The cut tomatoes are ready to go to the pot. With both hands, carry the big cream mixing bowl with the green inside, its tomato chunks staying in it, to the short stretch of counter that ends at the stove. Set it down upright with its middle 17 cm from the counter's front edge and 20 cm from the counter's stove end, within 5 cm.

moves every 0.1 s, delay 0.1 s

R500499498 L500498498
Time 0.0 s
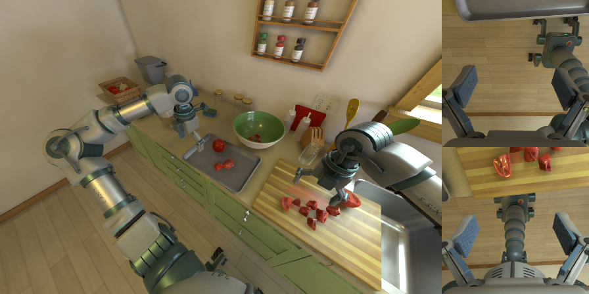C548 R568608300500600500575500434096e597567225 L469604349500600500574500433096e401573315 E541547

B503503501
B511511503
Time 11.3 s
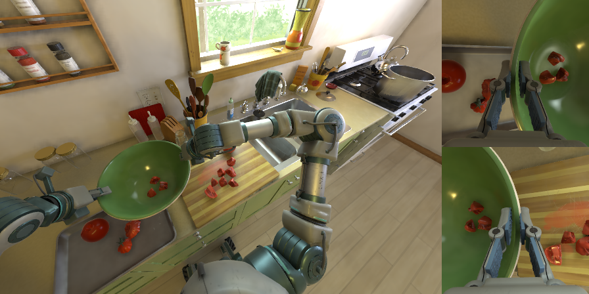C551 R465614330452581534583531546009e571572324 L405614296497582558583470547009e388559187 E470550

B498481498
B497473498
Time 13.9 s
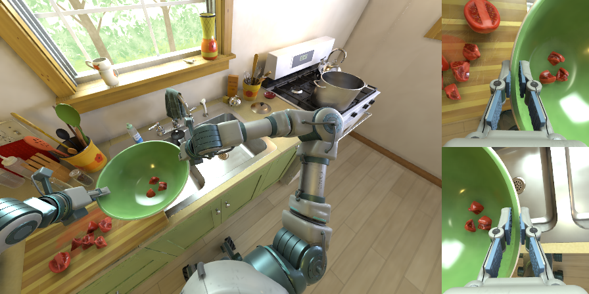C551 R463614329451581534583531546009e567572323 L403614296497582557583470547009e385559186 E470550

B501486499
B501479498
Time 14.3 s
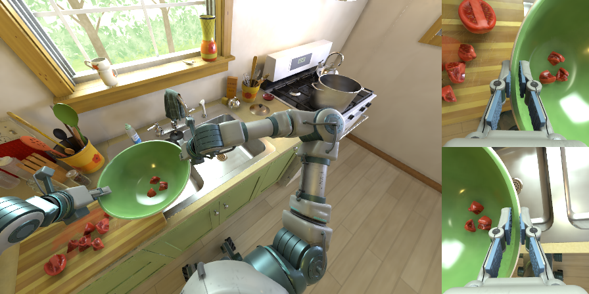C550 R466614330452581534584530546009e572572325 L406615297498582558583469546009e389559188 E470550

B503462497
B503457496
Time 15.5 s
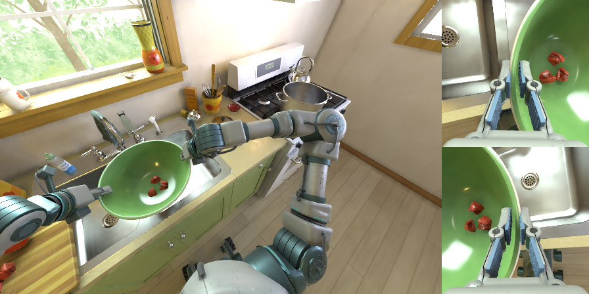C551 R466614330452581534583531546009e572573325 L405614297497582558583470546009e389558188 E470550

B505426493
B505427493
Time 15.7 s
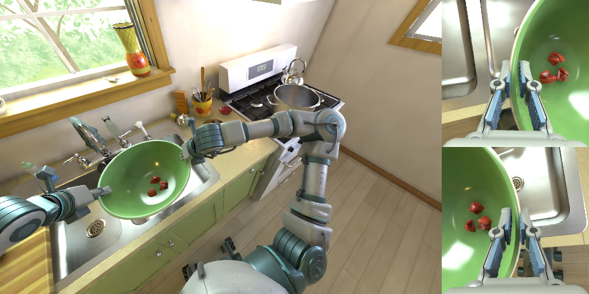C551 R466614330452581534583531546009e569573323 L405614297497582558583470546009e385558186 E470550

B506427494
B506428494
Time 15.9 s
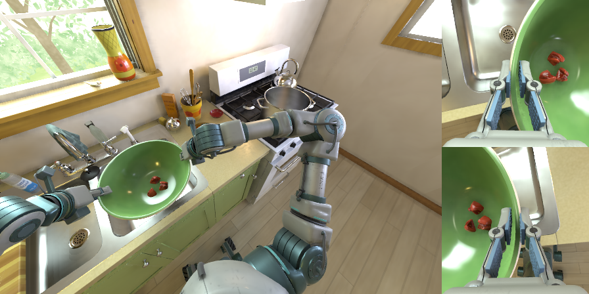C551 R465614330452581534583531546009e568573322 L405614297497582558583470547009e385558185 E470550

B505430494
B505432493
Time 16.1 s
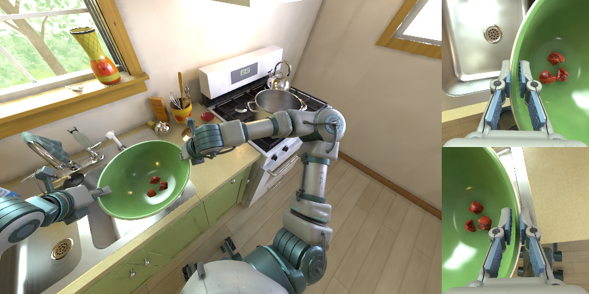C551 R465614330452581534583531546009e568572322 L405614296497582558583470547009e385559185 E470550

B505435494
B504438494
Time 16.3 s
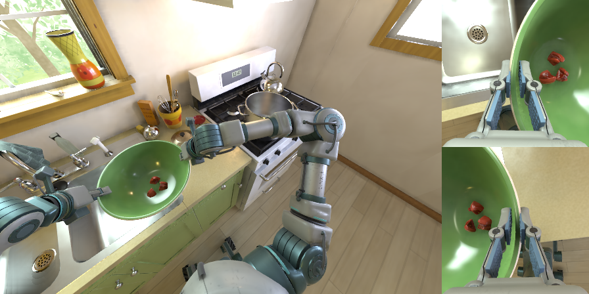C551 R465614330452581534583531546009e567572322 L404614296497582558583470547009e384559185 E470550

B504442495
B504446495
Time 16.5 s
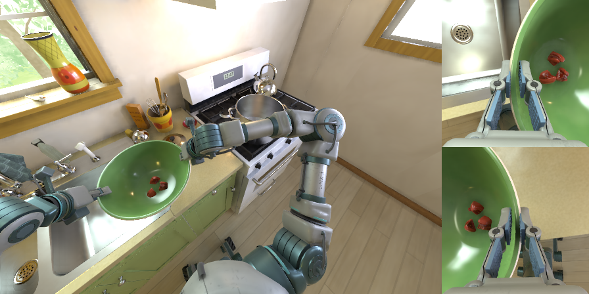C551 R465614330451581534583531546009e567572322 L404614296497582557583470547009e384559185 E470550

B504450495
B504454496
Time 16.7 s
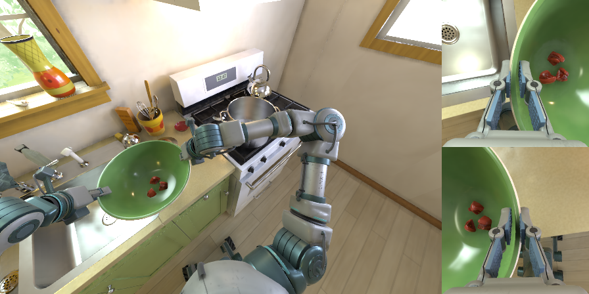C551 R465614330451581534583531546009e567572322 L404614296497582557583470547009e384559185 E470550

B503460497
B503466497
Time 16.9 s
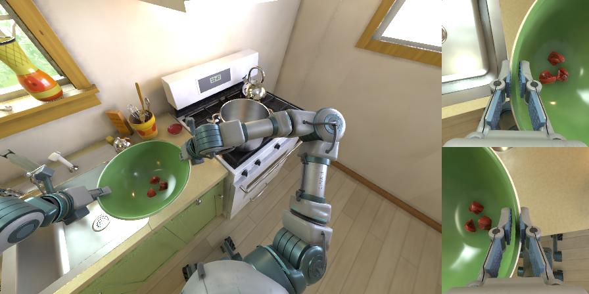C551 R465614330451581534583531546009e568572323 L404614296497582557583470547009e385559185 E470550

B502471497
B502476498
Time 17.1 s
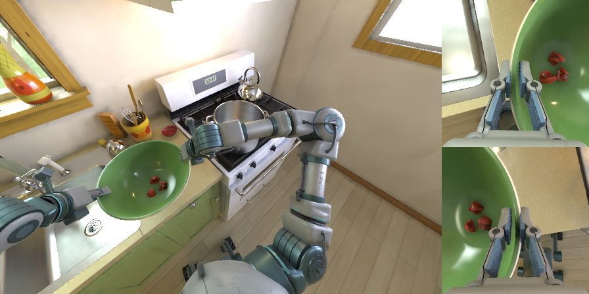C551 R464614329451581534583531546009e567572323 L404614296497582557583470547009e385559185 E470550

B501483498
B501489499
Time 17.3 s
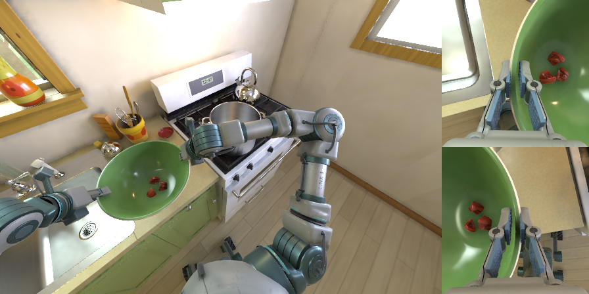C551 R464614329451581534583531546009e568572323 L404614296497582557583470547009e385559186 E470550

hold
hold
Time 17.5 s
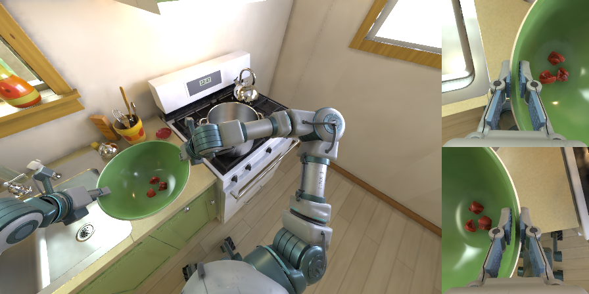C551 R464614329451581534583531546009e568572323 L404614296497582557583470547009e385559186 E470550

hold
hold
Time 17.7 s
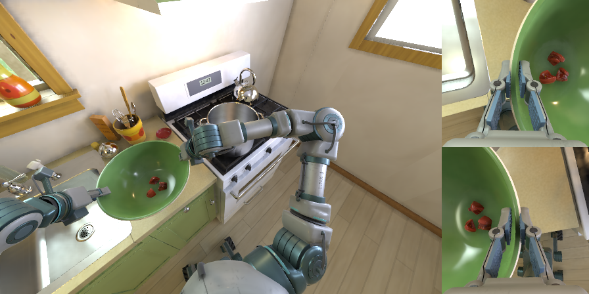C551 R464614329452581534583531546009e569572324 L404614296497582558583470547009e386559186 E470550

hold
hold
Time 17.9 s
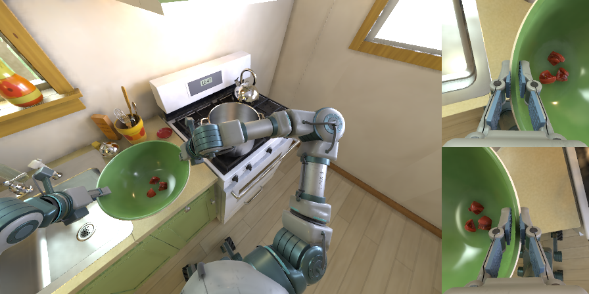C551 R465614330452581534583531546009e571572324 L404614296497582558583470546009e388559187 E470550

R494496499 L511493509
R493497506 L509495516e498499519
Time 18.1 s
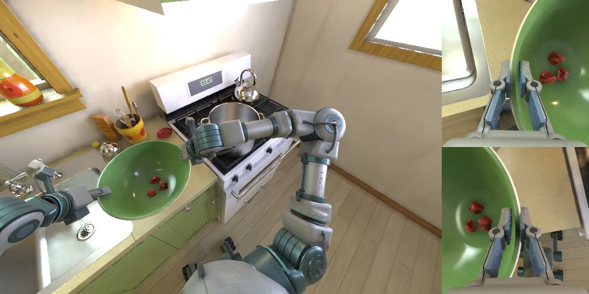C551 R465614330452581534583531546009e571572325 L405614297497582558583470546009e388559188 E470550

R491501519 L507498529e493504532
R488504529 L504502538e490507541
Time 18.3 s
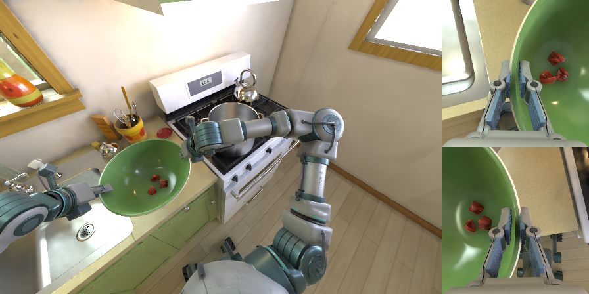C551 R464615334452581534583531546009e571573325 L404615300497582558583470546009e387559191 E470550

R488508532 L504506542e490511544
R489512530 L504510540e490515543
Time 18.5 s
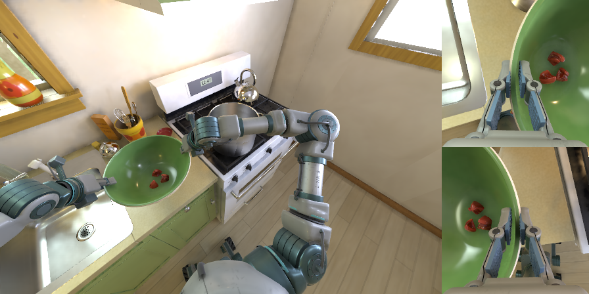C551 R463618344451581533583531546009e570577327 L402618310497582558583470546009e383563202 E470550

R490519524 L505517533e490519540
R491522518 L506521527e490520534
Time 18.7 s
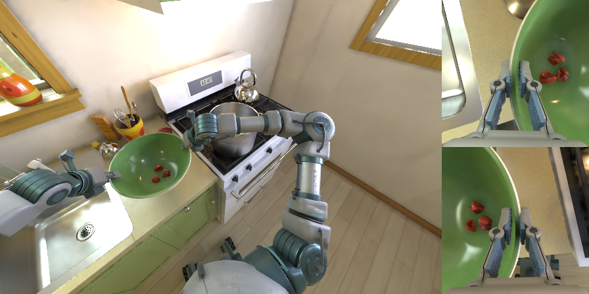C551 R462621349451581533583531546009e570579328 L402621316497582558583470546009e382565206 E470550

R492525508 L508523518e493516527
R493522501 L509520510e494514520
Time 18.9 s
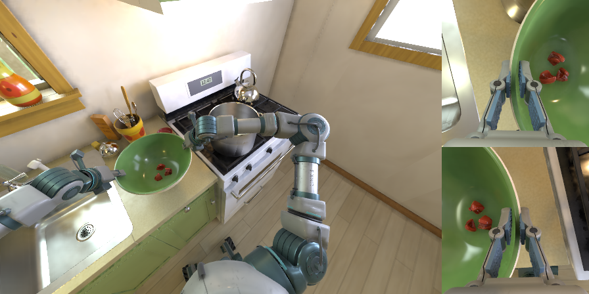C551 R461628354451580533583531546009e569582330 L401628321497581558583470546009e379569212 E470550

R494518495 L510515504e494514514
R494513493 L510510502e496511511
